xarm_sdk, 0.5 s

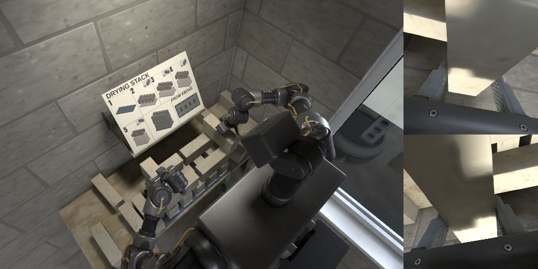R 479 -319 1011, 38 0 -93, -1 100 0, 60. L 482 72 1013, 62 1 -78, -1 100 0, 60. Base. Camera 32 297 2068, 38 -41 -83, -67 -74 5
right.set_servo_cartesian([478.9, -318.9, 1011.3, -179.8, 22.1, -179.5])
right.set_gripper_position(463)
left.set_servo_cartesian([482.0, 71.7, 1012.7, 179.8, 38.3, -179.4])
left.set_gripper_position(463)
base.move(0.0, 0.0, 0.0)

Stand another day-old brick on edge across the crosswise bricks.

right.set_servo_cartesian([481.8, -295.7, 1010.8, -180.1, 22.8, -179.7])
right.set_gripper_position(386)
left.set_servo_cartesian([480.4, -57.2, 1022.2, 179.8, 38.8, -179.9])
left.set_gripper_position(386)
